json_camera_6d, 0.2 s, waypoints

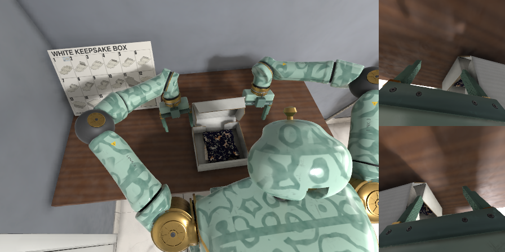R 266 -40 809, -3 77 64, 100 -2 6, 96. L -44 0 795, 15 75 64, 98 -21 2, 96. Base. Camera 764, -2 -50 -87
{"right": {"position": [0.266, -0.040, 0.809], "rotation": [-0.056, -0.639, 0.767, 0.998, -0.015, 0.060], "gripper": 0.096}, "left": {"position": [-0.044, 0.000, 0.795], "rotation": [-0.151, -0.626, 0.765, 0.977, -0.214, 0.017], "gripper": 0.096}, "base": [0.000, 0.000, 0.000]}

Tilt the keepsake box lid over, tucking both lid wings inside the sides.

{"right": {"position": [0.260, -0.055, 0.817], "rotation": [-0.068, -0.669, 0.740, 0.997, -0.022, 0.072], "gripper": 0.098}, "left": {"position": [-0.041, -0.016, 0.803], "rotation": [-0.136, -0.662, 0.737, 0.980, -0.200, 0.001], "gripper": 0.098}, "base": [0.000, 0.000, 0.000]}
